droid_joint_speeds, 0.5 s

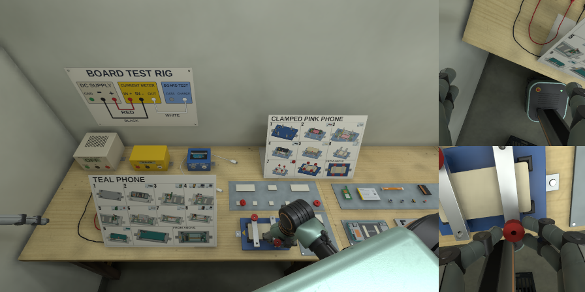R joints -29 17 116 15 -86 122, 262 -296 57, 0 0 -100, -42 -91 0, 22, tips 0 -20 144, 12 20 147, -12 19 146. L joints 11 49 113 52 -105 108, 466 408 309, 17 0 -98, 0 -100 0, 126, tips 0 75 145, 12 -74 147, -12 -74 147. Torso joints 879. Base. Head -20 49. Camera 125 -26 833, 62 -22 -76, -34 -94 0

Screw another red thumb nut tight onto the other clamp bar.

[-0.01, 0.00, 0.01, -0.01, 0.00, -2.07, 0.83, 0.000, 0.000, 0.000, 0.000, 0.000, 0.000, 0.000, 0.000, 0.000, 0.00, 0.00, 0.00, 0.00, 0.00, 0.00, 0.00, 0.000, 0.000, 0.000, 0.000, 0.000, 0.000, 0.000, 0.000, 0.000, 0.000, 0.000, 0.000, 0.000, 0.00, 0.00]
